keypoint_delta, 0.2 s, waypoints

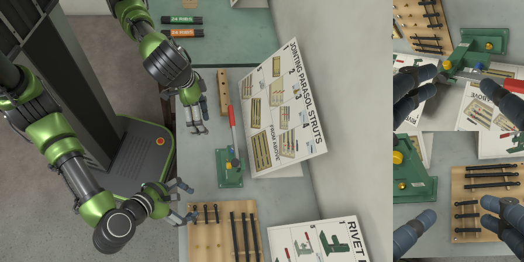R 11 736 125, 74 67 7, 9 0 -100, 46, tips 0 -32 145, 12 31 146, -12 31 146. L 45 664 335, 35 83 -44, 23 38 89, 45, tips 0 32 145, 12 -31 147, -12 -31 146. Base. Camera 927, 3 91 42, 100 -4 0

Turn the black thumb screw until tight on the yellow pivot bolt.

done
